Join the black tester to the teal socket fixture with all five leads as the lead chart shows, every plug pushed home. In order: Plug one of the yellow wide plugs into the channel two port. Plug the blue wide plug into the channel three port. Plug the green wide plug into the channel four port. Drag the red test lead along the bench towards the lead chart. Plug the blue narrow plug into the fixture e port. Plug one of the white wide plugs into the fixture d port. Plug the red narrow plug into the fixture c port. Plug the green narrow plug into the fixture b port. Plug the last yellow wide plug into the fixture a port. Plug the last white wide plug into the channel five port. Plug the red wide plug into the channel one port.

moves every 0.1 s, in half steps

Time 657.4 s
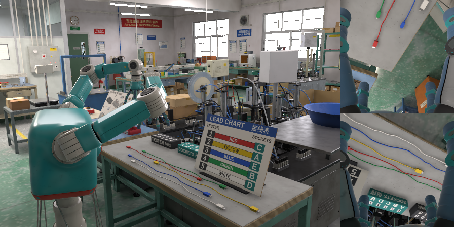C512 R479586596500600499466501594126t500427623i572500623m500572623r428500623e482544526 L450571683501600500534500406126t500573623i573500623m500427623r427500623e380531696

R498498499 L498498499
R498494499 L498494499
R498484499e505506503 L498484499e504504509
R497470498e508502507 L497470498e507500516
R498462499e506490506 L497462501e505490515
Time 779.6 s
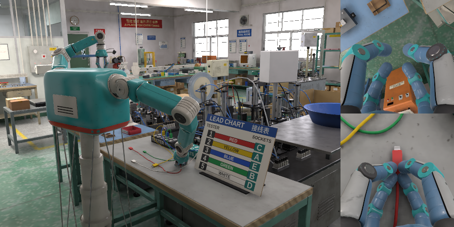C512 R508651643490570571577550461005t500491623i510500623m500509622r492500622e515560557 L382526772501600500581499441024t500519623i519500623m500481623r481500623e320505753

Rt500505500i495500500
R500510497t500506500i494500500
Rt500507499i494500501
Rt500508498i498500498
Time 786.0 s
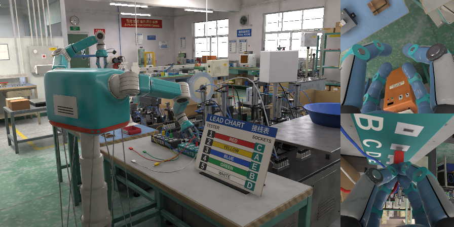C512 R534632682547574452588457521001t500495624i507500625m500509622r492500622e513554646 L382526772501600500581499441024t500519623i519500623m500481623r481500623e320505753

Rt500514492i480500488m500487493r513500493
R501506498502500501500t500515491i479500487m500486492r514500492
R501512498503500502500t500516491i478500486m500485491r515500491
R500516497t500517490i477500485m500483490r516500490
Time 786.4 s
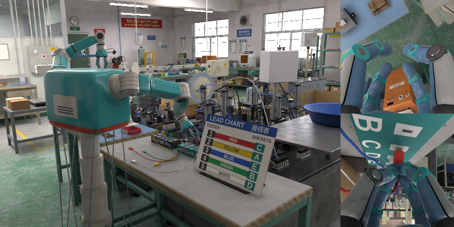C512 R534632682547574453588457521000t500496624i506500625m500509622r492500622e513554646 L382526772501600500581499441024t500519623i519500623m500481623r481500623e320505753

R500520497t500517489i476500483m500482489r518500489
R500522497t500518488i475500482m500481488r519500488
R502516497t500519487i474500481m500480487r520500487
R501514496t500520487i473500480m500479486r521500486
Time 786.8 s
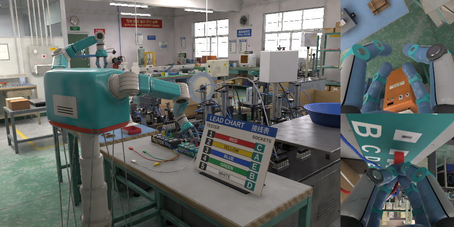C512 R534634682547574453588457521000t500496624i506500624m500509622r492500622e512555647 L382526772501600500581499441024t500519623i519500623m500481623r481500623e320505753

R501510496t500520486i472500479m500478485r522500485
R501502496t500521485i471500477m500476483r523500483
R501494496t500522484i470500476r524500482
Ri469500474m500475481r525500481
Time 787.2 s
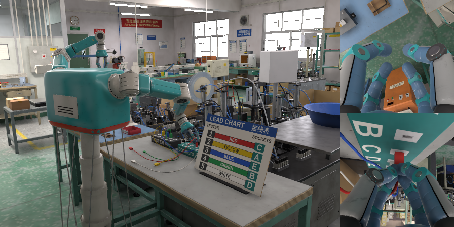C512 R533633682547575453588458521000t500496624i506500624m500509622r492500622e513554646 L382526772501600500581499441024t500519623i519500623m500481623r481500623e320505753

R502494497t500523483i468500473m500474480r526500480
Rt500524482i467500472m500473479
Rt500525481i466500471m500472478r527500478
hold
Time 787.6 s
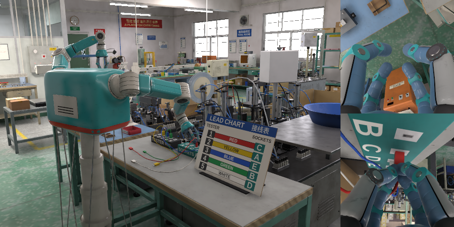C512 R534633682546575453589458521000t500496624i506500624m500509622r492500622e513554646 L382526772501600500581499441024t500519623i519500623m500481623r481500623e320505753

Rt500516487i475500480m500479485r520500485
Rt500498497i495500493m500495496r503500496
Rt500488499i511500498m500508501r490500501
Rt500486500i513500500m500511502r488500502
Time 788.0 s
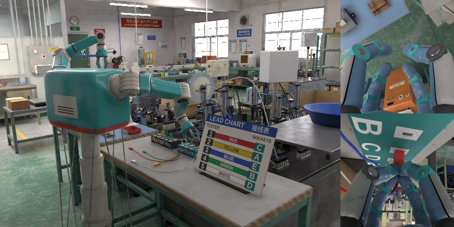C512 R534633682546575453588458521003t500493622i508500622m500510621r491500621e513554646 L382526772501600500581499441024t500519623i519500623m500481623r481500623e320505753

Ri511500501m500512502r487500503
Rm500507501r490500502
Rm500502500r497500501
hold
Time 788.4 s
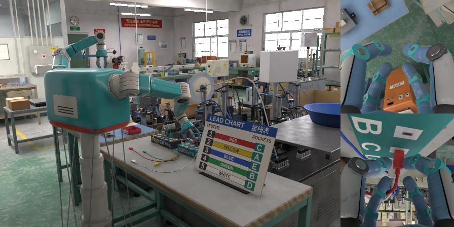C512 R534633682547575453588458521025t500482623i518500623m500520623r479500623e513554646 L382526772501600500581499441024t500519623i519500623m500481623r481500623e320505753

Rr502500500
hold
hold
R497494500
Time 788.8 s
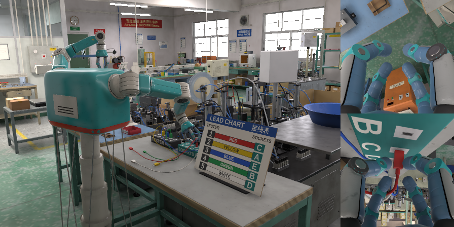C512 R534633682547575453588458521025t500481623i519500623m500519623r481500623e513554646 L382526772501600500581499441024t500519623i519500623m500481623r481500623e320505753

R492480504
R485462506503502502500
R476444499515504506500
R466432489529506511500
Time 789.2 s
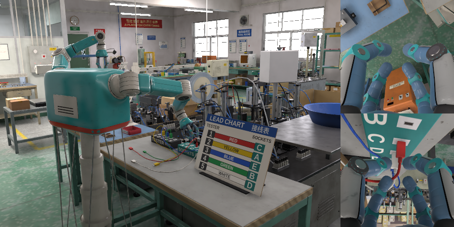C512 R531626683544578456589459518025t500481623i519500623m500519623r481500623e516549644 L382526772501600500581499441024t500519623i519500623m500481623r481500623e320505753

R455424477544510518500
R444426468555512523500
R434442471559514529500
R424466478559514534500
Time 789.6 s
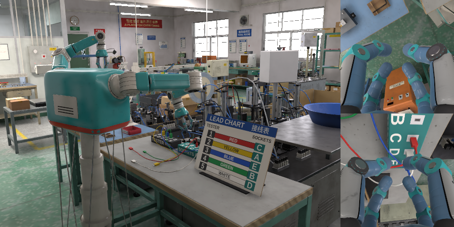C512 R518612678527595487596472496025t500481623i519500623m500519623r481500623e528537621 L382526772501600500581499441024t500519623i519500623m500481623r481500623e320505753

R418498494554514538500
R414524506552516541500
R412538514551516543500
R414540518551514543500
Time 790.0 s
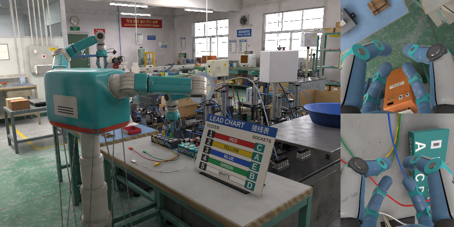C512 R499615680499597525598506480025t500481623i519500623m500519623r481500623e530543604 L382526772501600500581499441024t500519623i519500623m500481623r481500623e320505753

R414542516550514540500
R413542513549514539500
R418546506542512534500
R426552500531508525500
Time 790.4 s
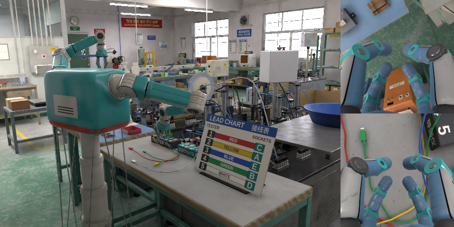C512 R480624684478579558589541478025t500481623i519500623m500519623r481500623e527561594 L382526772501600500581499441024t500519623i519500623m500481623r481500623e320505753

R438554496520506517500
R449556495511504508500
R458556493
R465550494e461560489
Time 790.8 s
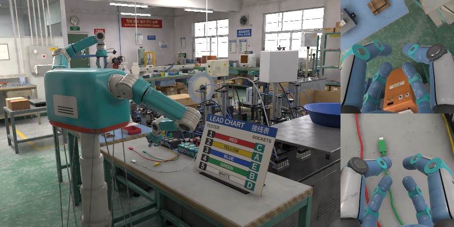C512 R468636683474570566584550480025t500481623i519500623m500519623r481500623e519578589 L382526772501600500581499441024t500519623i519500623m500481623r481500623e320505753

R479530494e471540489
Re488516493
hold
hold
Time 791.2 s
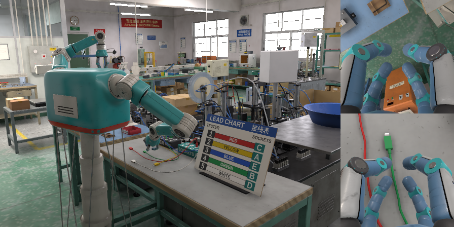C512 R465641683474570566584550480025t500481623i519500623m500519623r481500623e515583588 L382526772501600500581499441024t500519623i519500623m500481623r481500623e320505753

B500500501
B500500511
B500500528
R497496500 B500500543
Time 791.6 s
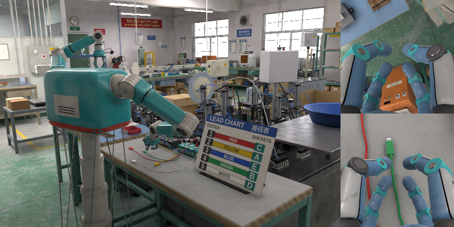C512 R463640686470570564585550485025t500481623i519500623m500519623r481500623e517583592 L376526771501600500584499445024t500519623i519500623m500481623r481500623e317505750

L494498498 B500502547
L497498500 B500503541
B500504526
hold
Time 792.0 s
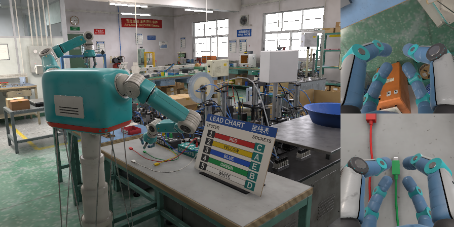C512 R458640693464571561586550493025t500481623i519500623m500519623r481500623e521583606 L363526769501600500588499453024t500519623i519500623m500481623r481500623e305505740

R501498499 L504498499
R500498497
hold
hold
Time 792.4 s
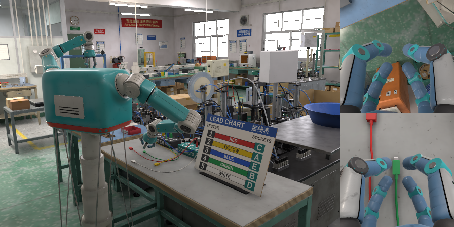C512 R458640692464571561586550493025t500481623i519500623m500519623r481500623e521583606 L363526768501600500589499453024t500519623i519500623m500481623r481500623e305505740

hold
hold
hold
R497514497e489516494 B500500500
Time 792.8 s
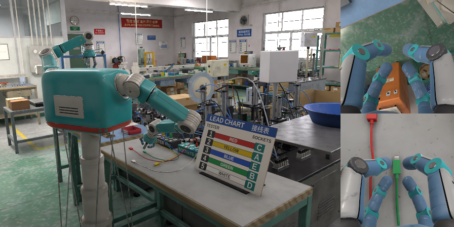C512 R458641692464571561586550493025t500481623i519500623m500519623r481500623e521583606 L363526768501600500589499453024t500519623i519500623m500481623r481500623e305505740

R496532499e479528487
R494534497500498500500e477528489
R499526499e482522490
R500520500e486518491
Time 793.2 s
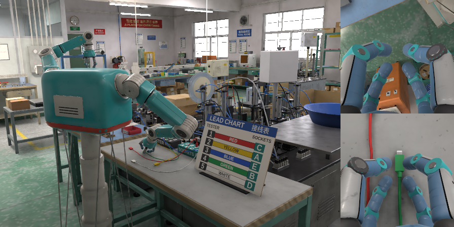C512 R457648692464571561586550494025t500481623i519500623m500519623r481500623e517589603 L363526768501600500589499454024t500519623i519500623m500481623r481500623e304505739

R499514499e487514493
R499510499
R500510497
Rm500501501
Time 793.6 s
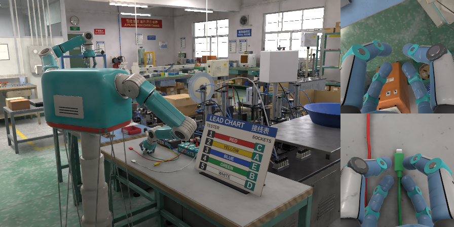C512 R457650692463570561586550494022t500481623i519500623m500517622r484500622e515591602 L363526768501600500589499453024t500519623i519500623m500481623r481500623e305505740

Rr496500501
Rm500503502
Rm500504502r494500502
Rt500504500i495500500m500500502r500500502
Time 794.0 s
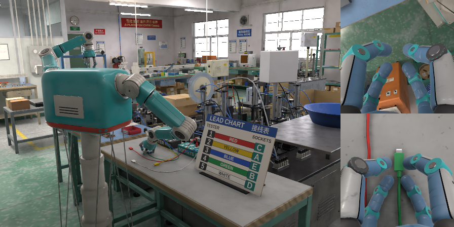C512 R457650692463570561586550494021t500481623i519500623m500516622r485500621e515591602 L363526768501600500589499454024t500519623i519500623m500481623r481500623e305505740

R501506499t500505500m500498502r501500502
R500508500t500505500i495500500
R500510500t500505500i494500500m500497501r502500501
Rt500505500i494500500m500497501r502500502
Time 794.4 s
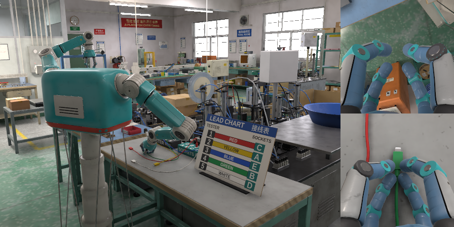C512 R457651692463570561586550494009t500488623i513500624m500510622r490500622e515591603 L363526768501600500589499454024t500519623i519500623m500481623r481500623e305505740

R501508499t500505500i494500500m500502501r502500502
R500510500t500505500i494500500r496500502
Rt500505500i494500500
Rt500506500i493500500r495500501
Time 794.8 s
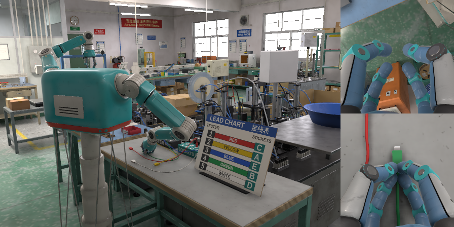C512 R457651692463570561586550494004t500492624i508500625m500509621r491500622e515591603 L363526768501600500589499454024t500519623i519500623m500481623r481500623e305505740

Rt500506499i495500500
Rt500507499i498500498
Ri494500497m500502501r498500501
Rt500509494i484500493m500494497r506500497
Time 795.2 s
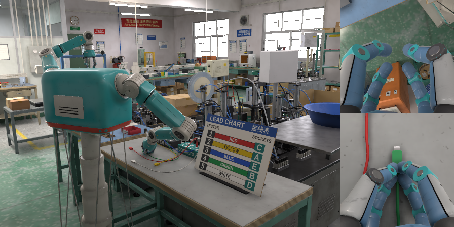C512 R457651692463570561586550494002t500494626i508500625m500510622r491500622e515591603 L363526768501600500589499454024t500519623i519500623m500481623r481500623e305505740

Rt500510494i483500495m500493497r507500497
hold
hold
R500504497i483500492
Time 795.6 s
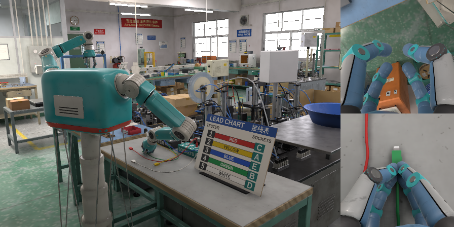C512 R457651692463570562586550494001t500494625i506500628m500509622r491500622e515591602 L363526768501600500589499454024t500519623i519500623m500481623r481500623e305505740

R500498497
R500490497
R500484497
R499476499
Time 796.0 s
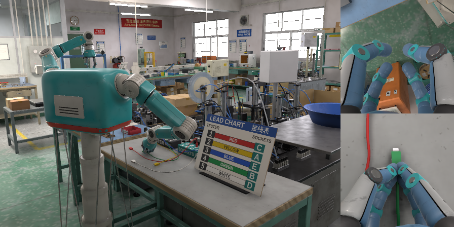C512 R457649692464571561586550494000t500495624i506500627m500509622r491500622e516590602 L363526768501600500589499454024t500519623i519500623m500481623r481500623e305505740

R499468501i483500491m500493496r508500496
R500462500t500511494i481500491m500492496r509500496
R500462500t500512493i480500489m500490495r510500494
R499476499i478500488m500489494r511500493
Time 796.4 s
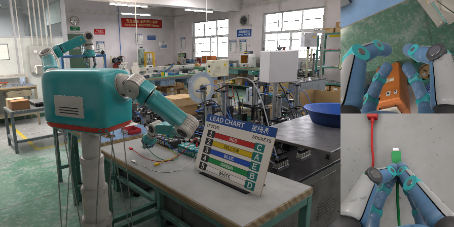C512 R457641692464571561586550494000t500495624i505500627m500508622r492500622e518588602 L363526768501600500589499454024t500519623i519500623m500481623r481500623e305505740

Rt500511494i482500490m500492496r509500495
Rt500509495i485500492m500495497r506500497
hold
R504492501497500497500
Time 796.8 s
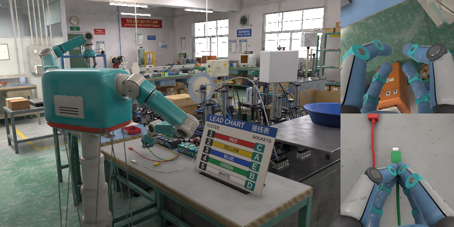C512 R457641692464571560587550493000t500495624i506500627m500508622r491500622e518588602 L363526768501600500589499454024t500519623i519500623m500481623r481500623e305505740

R524464513485500484500
R547432524469498469500
R555418524462496462500e542418605
R551416517461496460500
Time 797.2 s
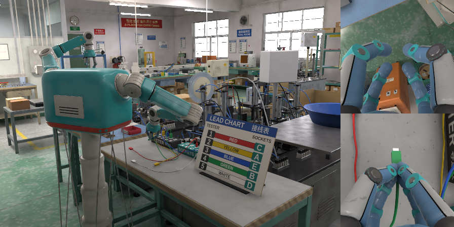C512 R468628696482589542596526487000t500495624i506500627m500508622r491500622e525577617 L363526768501600500589499454024t500519623i519500623m500481623r481500623e305505740

R545418503461496460500
R544420493459496462500
R551436489458496463500
R557454486458496463500
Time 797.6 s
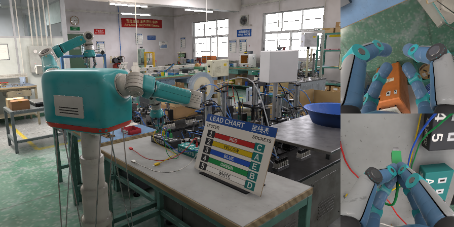C512 R480614694509599512599493487000t500495624i506500627m500508622r491500622e527561635 L363526768501600500589499454024t500519623i519500623m500481623r481500623e305505740

R565470483456496464500
R572480482456496467500e493452541
R575490482456496467500e493440541
R578496482456496467500e489428545
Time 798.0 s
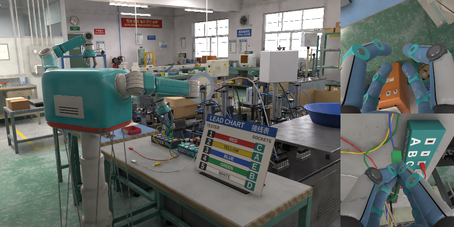C512 R497611690534592481594465498000t500495624i506500627m500508622r491500622e526549645 L363526768501600500589499454024t500519623i519500623m500481623r481500623e305505740

R583506485459496470500e483434545
R585514489463498474500e479454541
R579526495473498482500e482480530
R572536502484498487500e487506518
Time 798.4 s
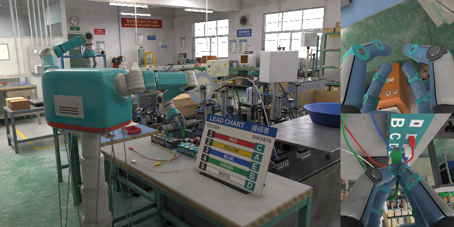C512 R516615688549578460586450510000t500495624i506500627m500508622r491500622e522539653 L363526768501600500589499453024t500519623i519500623m500481623r481500623e305504740

R564544507493500493500
R554548509
R541546510
R528542506
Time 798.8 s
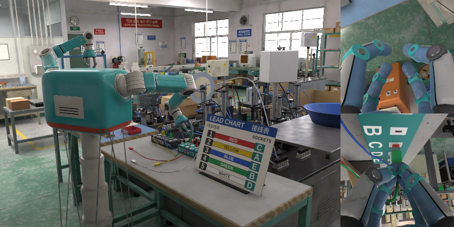C512 R526626690550576458585449510000t500495624i506500627m500508622r491500622e520545655 L363526768501600500589499454024t500519623i519500623m500481623r481500623e305505740

R514522503
hold
R499498499
hold
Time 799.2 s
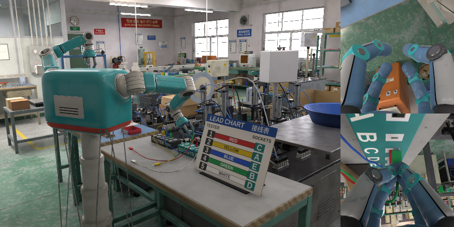C512 R528628690550576459585449511000t500495624i506500627m500508622r491500622e520547655 L363526768501600500589499454024t500519623i519500623m500481623r481500623e305505740

R499498499500498500500
R497504500499490501500
R496512499497482503500
R494512497497484503500
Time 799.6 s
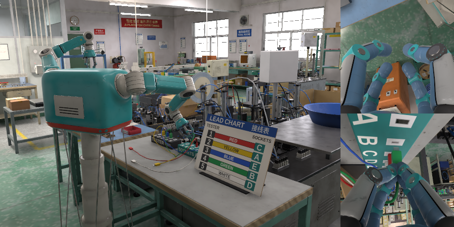C512 R527630690553576462585451519000t500495624i506500627m500508622r491500622e520547655 L363526768501600500589499454024t500519623i519500623m500481623r481500623e305505740

R497510497499488501500
R499506499
R499504499500498500500
R499504499
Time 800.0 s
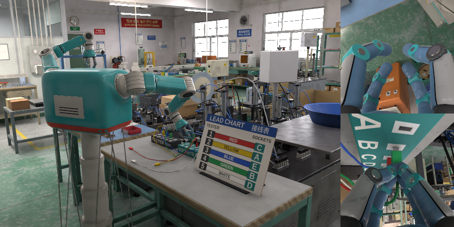C512 R527631690554576464584451522000t500495624i506500627m500508622r491500622e520548655 L363526768501600500589499454024t500519623i519500623m500481623r481500623e305505740

hold
R500502497
R500502497
hold
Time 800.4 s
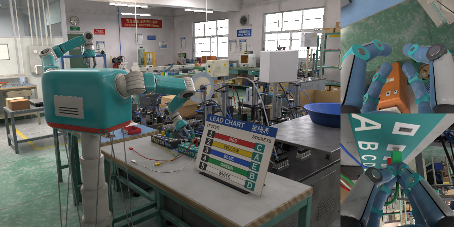C512 R527632690554576464584451522000t500495624i506500627m500509622r491500622e519548655 L363526768501600500589499454024t500519623i519500623m500481623r481500623e305505740

hold
R500504497503494503500
R499506496504486507500
R500510494i484500492m500493497r507500496
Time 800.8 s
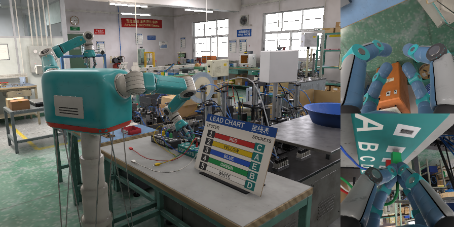C512 R527632690554578468584452527001t500495624i506500627m500509622r491500622e521547653 L363526768501600500589499454024t500519623i519500623m500481623r481500623e305505740

R501514496t500510494i482500491m500492496r508500495
R501518496t500511494i481500490m500490495r510500495
R501518496t500512493i479500489m500489494r512500494
R501516496i478500488m500488494r513500493
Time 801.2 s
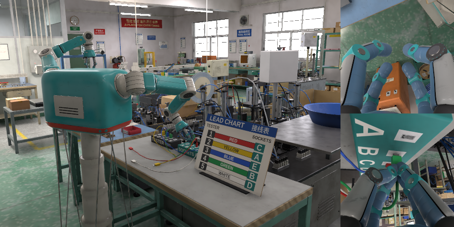C512 R527634690554578468584452527000t500496624i506500628m500509622r490500622e520549653 L363526768501600500589499454024t500519623i519500623m500481623r481500623e305505740

Rt500513492i476500486m500487492r515500492
R500508497t500514492i475500485m500485492r516500491
R503504497t500515491i473500484m500484491r517500490
R503496497t500515490i472500483m500483490r518500489
